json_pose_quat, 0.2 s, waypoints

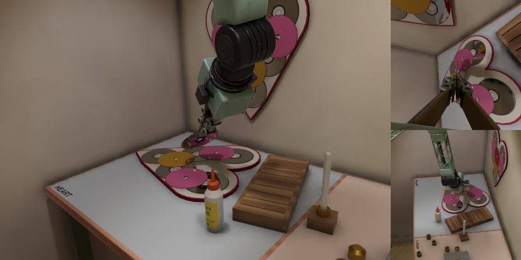R 784 227 134, 32 63 -71, -25 -67 -70, 0. Camera 192 -330 411, 67 67 -32, 69 -72 -6
{"arm": {"position": [0.784, 0.227, 0.134], "rotation": [0.367, -0.907, 0.179, -0.102], "gripper": 0.000}}

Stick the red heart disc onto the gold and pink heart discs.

{"arm": {"position": [0.782, 0.237, 0.129], "rotation": [0.366, -0.896, 0.231, -0.098]}}
